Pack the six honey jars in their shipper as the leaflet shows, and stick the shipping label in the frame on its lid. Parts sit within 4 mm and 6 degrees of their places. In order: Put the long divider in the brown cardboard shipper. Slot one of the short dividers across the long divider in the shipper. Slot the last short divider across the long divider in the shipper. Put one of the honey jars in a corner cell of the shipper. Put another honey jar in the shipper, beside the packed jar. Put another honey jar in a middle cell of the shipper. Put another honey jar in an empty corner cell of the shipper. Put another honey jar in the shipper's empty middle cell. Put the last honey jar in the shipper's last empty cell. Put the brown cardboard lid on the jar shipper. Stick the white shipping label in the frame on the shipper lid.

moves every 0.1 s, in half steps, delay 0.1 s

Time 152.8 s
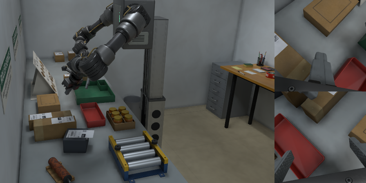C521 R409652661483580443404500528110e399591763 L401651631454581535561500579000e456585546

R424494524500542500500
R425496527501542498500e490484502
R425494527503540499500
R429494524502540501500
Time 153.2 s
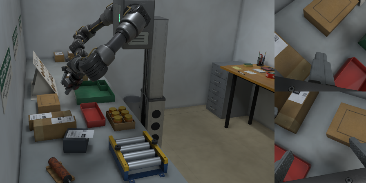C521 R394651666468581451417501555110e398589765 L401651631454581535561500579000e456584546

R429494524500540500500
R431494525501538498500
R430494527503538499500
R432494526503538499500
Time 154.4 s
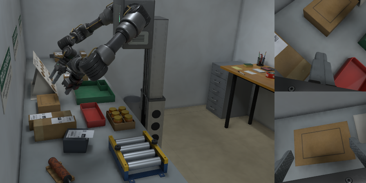C521 R365648676448582475457501590110e395586759 L401651631454581535561500579000e456584547

R481556488
R473580483502502501500
R471588483
R473582482
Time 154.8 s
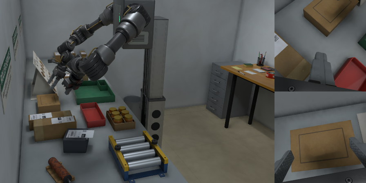C521 R362659674448582476458500591110e396588757 L401651631454581535561500579000e456584547

R478566486
R487546491
R495532497
R500526500
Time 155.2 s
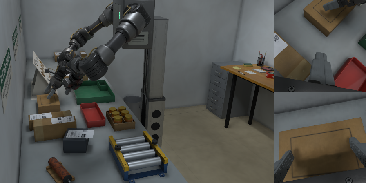C521 R357673671448582476458499591110e397592750 L401652631454581535561500579000e456584547

R501524498
R504522497
R510514489
R521508477
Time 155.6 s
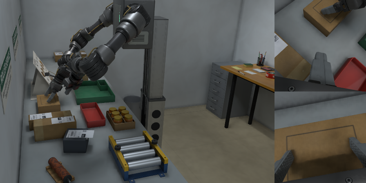C521 R357678670448582476458500591109e398594748 L401651631454581535561500579000e456584547

R529508466
R534508461
R533508463
R533508463
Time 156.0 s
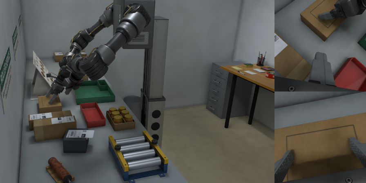C521 R361678665447581476458500591109e399595744 L401651631454581535561500579000e456584547

R524508472
R515508485
hold
hold
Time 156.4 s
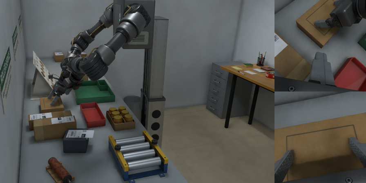C521 R366678659447581476458500591109e400597740 L401651631454581535561500579000e456584547

R503494499 L487502500500486500500
R503476499 L473504500500472500500
R497456501 L469506499497464501500
R496446507501500498460 L470506502497464501500
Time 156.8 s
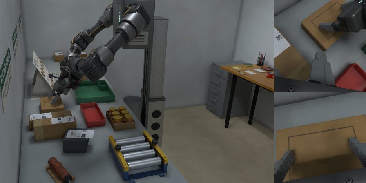C521 R366675659448582476458500591110e400597741 L397652631450581529550500586000e455586548

R490446528503500499460 L471506503497464501500
R480450551502502501460 L470506500497464501500
R470458570502504501460 L470506500498464499500
R466468582502506501460 L470506500498464499500
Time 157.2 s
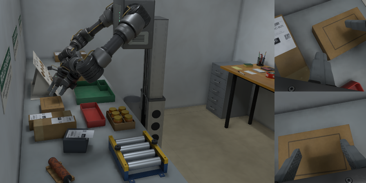C521 R363663668447582478459499591070e398593751 L390654631444582512523502597000e449591558

R464474587504506502460 L470508500498462499500
R466478584504504502460 L470508500497462501500
R472480567502504501460 L471506499497464501500
R480484551502504501460 L473508500498464499500
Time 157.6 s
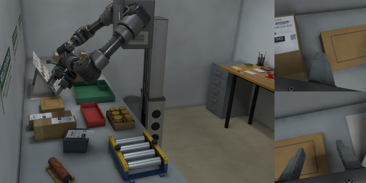C521 R356659684446582481462497592054e398589761 L385655631443582498500503600000e446595567

R491492527500502500460 L473508500498464499500
R496498507500500500467 L473508500498464499500
L476506499497466501500
L479506501497470501500
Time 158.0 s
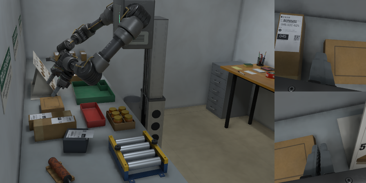C521 R354657688445582481463496593000e398587767 L379656631446582482474504596000e445603581

L487504500500480500500
L496500500500492500500
hold
hold
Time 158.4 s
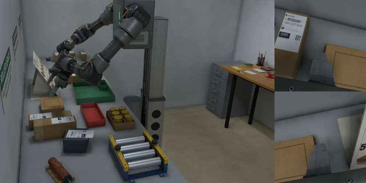C521 R354657688445582482463496593000e398587767 L377657631449582476463504593000e444605589

R503522499 L501522503
R505546496 L502546505
R505570494 L502570505
R504578493 L501580503502500501500
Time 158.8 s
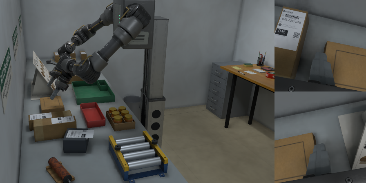C521 R355666688446582482463496593000e399590765 L377665632448582475463505593000e440601587

R505576496 L500576500
R502562496 L502562501
R501548498 L501548503
R503536499 L501536503
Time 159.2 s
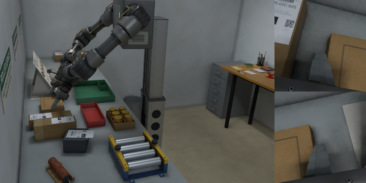C521 R355678687446582482463496593000e401593762 L377678632448582476463504593000e437598587

R505522494 L498522508
R506508488 L498510512
R503502490 L497502510
R502500496
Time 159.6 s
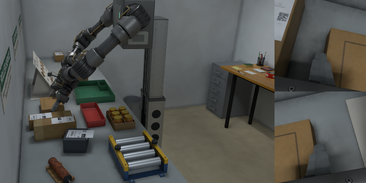C521 R356682686445582482463496593000e402596759 L377682633448582476463504593000e436598590

hold
hold
R502484496 L500482504
R502464496 L500464504
R500442496 L500444504
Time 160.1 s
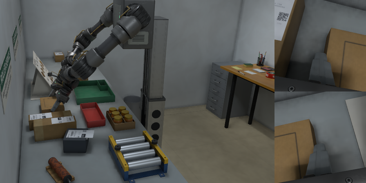C521 R356682686445582482463496593000e402595759 L377681633448582476463504593000e436598590

R502430496e485474517 L500432504
R501416494 L500416504
R505408491 L503408504
R519414481499500497500 L513412493502504501500
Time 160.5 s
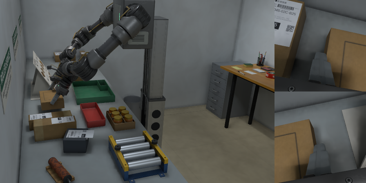C521 R356668686445582482464496593000e399590763 L377668634448582476463504593000e439600588

R535426467499502497500 L524424479502506501500e583574523
R555452450498504499500 L541454456501506503500e601572505
R570476439497506501500 L554480445499506502500e599556479
R562490446497506501500 L546490450499508502500e575532465
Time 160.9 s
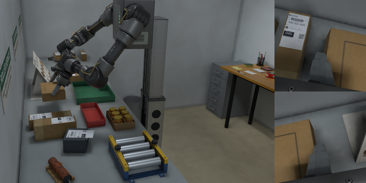C521 R362654681445582484465496594000e399592759 L382654629448582477465504594000e454613591

R546496459498504499500 L534494466e552516469
R534498470498504499500 L524496476502506501500e538508470
R533498467e552558448 L522498480e537508472
R536496465498502499500e606596447 L526498475500506500500
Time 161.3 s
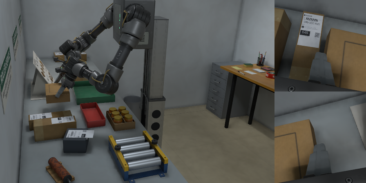C521 R372653673444582485469496595000e404600747 L390653620447582479468504595000e467618585

R556498457500506500500e638608439 L542496463502506501500
R573498450500508500500e622580439 L554494452501508503500
R571496449500508500500e576542454 L554496452501508503500e567500449
R551496459e537516472 L537496463502508501500e552496457
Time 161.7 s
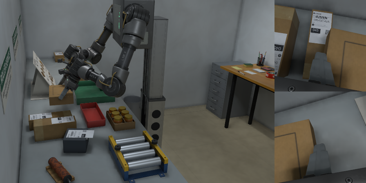C521 R384653664444582488473496596000e430620733 L399653610446582481473504596000e482620576

R526498475498502499500e515506485 L518498482
Re503502495 L504498497
hold
hold
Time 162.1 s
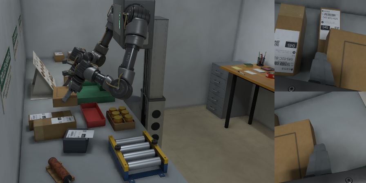C521 R389652660444582490475496597000e432621731 L403653606445582483475504597000e486620574

hold
hold
hold
hold
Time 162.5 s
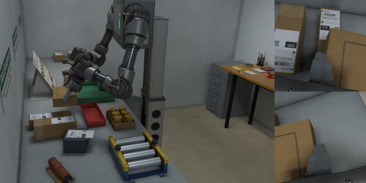C521 R389652660444582489475496597000e432621731 L403652606445582483475504597000e486620574

hold
B498500500
B496500501
B495500501
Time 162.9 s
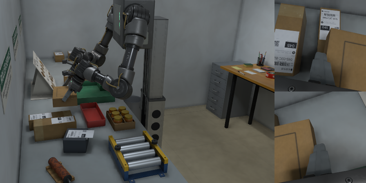C521 R389652660444582489475496597000e432621731 L403652606445582482475504597000e486620574

B494500501
B493500501
B492500502
B491500502
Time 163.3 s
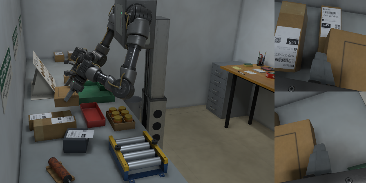C521 R392652661444582489475496597000e434621732 L406652606445582482474504597000e489620574

B490500502
B490500502
B490500502
B489500502
